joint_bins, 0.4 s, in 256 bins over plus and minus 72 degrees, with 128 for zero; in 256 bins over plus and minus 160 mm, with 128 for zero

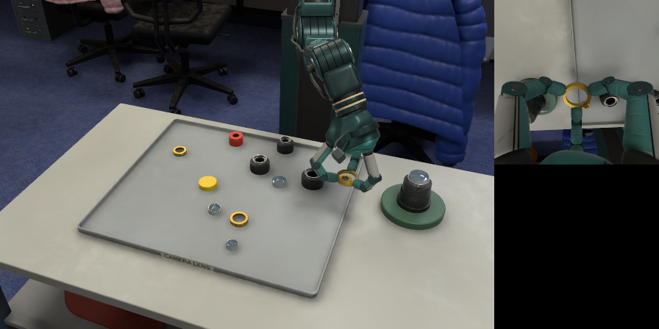R joints -20 27 86 22 -79 147, 537 205 98, 1 0 -100, -58 -82 -1, 37, tips 0 -27 136, 24 14 135, -23 13 135. Torso joints 793. Base. Camera 1368 308 755, -75 -28 -60, -34 94 -1

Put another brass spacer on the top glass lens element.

111 133 131 134 118 122 38 128 128 128 128 128 128 128 128 128 128 128 128 128
